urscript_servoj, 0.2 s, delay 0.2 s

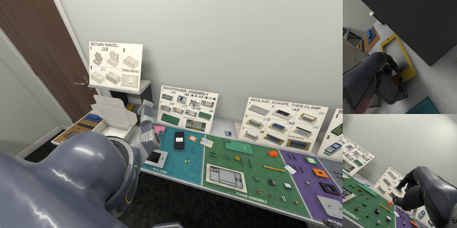R joints -4 7 62 100 87 -97 -77, 430 -282 174, 64 51 -57, 45 35 82, 9, tips 15 30 125, 16 63 125, 6 44 74, -10 40 66, -21 39 60. L joints 36 55 26 32 -55 -67 63, 440 688 8, -5 -1 -100, 26 -97 0, 13, tips 18 -27 107, 18 -65 108, 7 -45 63, -10 -43 56, -22 -42 51. Torso joints 645. Base. Head 40 40. Camera 98 56 663, 58 49 -65, 64 -77 0
servoj([-0.0665, 0.1301, 1.0810, 1.7366, 1.5193, -1.6921, -1.3363]) # right
rq_move(232) # right
set_thumb([0.015, 0.030, 0.125]) # right
set_index([0.016, 0.063, 0.125]) # right
set_middle([0.006, 0.044, 0.074]) # right
set_ring([-0.010, 0.040, 0.066]) # right
set_little([-0.021, 0.039, 0.060]) # right
servoj([0.6320, 0.9579, 0.4535, 0.5669, -0.9638, -1.1767, 1.0932]) # left
rq_move(220) # left
set_thumb([0.018, -0.027, 0.107]) # left
set_index([0.018, -0.065, 0.108]) # left
set_middle([0.007, -0.045, 0.063]) # left
set_ring([-0.010, -0.043, 0.056]) # left
set_little([-0.022, -0.042, 0.051]) # left
set_torso([0.645])
set_base([0.000, 0.000, 0.0000])
set_head([0.6986, 0.6994])

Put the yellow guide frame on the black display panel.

rq_move(233) # right
set_index([0.015, 0.063, 0.125]) # right
set_middle([0.006, 0.043, 0.074]) # right
set_little([-0.021, 0.040, 0.059]) # right
servoj([0.6266, 0.9591, 0.4548, 0.5895, -0.9592, -1.1941, 1.0772]) # left
rq_move(255) # left
set_thumb([0.017, -0.032, 0.104]) # left
set_index([0.019, -0.056, 0.104]) # left
set_middle([0.007, -0.044, 0.063]) # left
set_ring([-0.011, -0.043, 0.055]) # left
set_little([-0.021, -0.041, 0.051]) # left
set_base([0.000, 0.000, -0.0001])
